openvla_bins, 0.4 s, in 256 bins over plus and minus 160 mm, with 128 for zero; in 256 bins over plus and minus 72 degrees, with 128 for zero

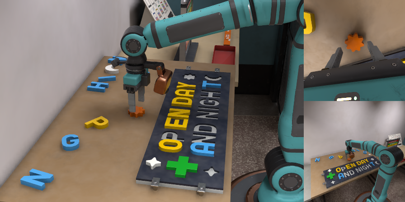R -51 7 1423, 1 88 47, 35 -44 83, 70. Base. Camera 718, 0 -88 -47

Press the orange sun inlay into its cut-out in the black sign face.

128 130 129 128 128 128 162 128 128 128
